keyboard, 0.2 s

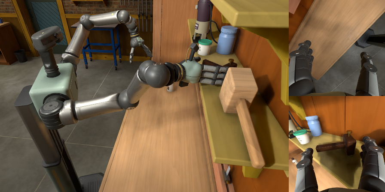R 237 313 612, 87 13 48, 48 1 -87, 126, tips 0 -76 145, 23 74 147, 0 74 147, -23 74 146. L -37 547 1226, 22 96 -17, -87 12 -47, 126, tips 0 76 145, 23 -74 147, 0 -74 147, -23 -74 147. Camera 2009, -1 58 81, 100 2 0

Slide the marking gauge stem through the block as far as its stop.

-
